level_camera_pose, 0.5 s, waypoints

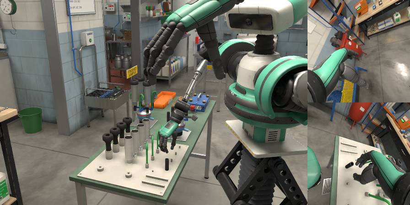R 69 679 1222, 1 100 0, -77 1 -64, 27, tips 15 26 124, 24 68 125, 6 68 125, -10 40 66, -22 39 59. L 53 111 454, 0 100 -1, 99 0 11, 96, tips 15 12 123, 21 -106 124, 4 -106 125, -13 -107 122, -28 -104 102. Base. Camera 780, 0 34 94, 100 1 0
R517670556501600500423501436027t500500500i500500500m500500500r500500500l500500500 L513528363500600499599500511096t500500500i500500500m500500500r500500500l500500500 B500500500

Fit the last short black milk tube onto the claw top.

R517674548501600500423501437027i500499500l500500499 L513528363500600500599500511096
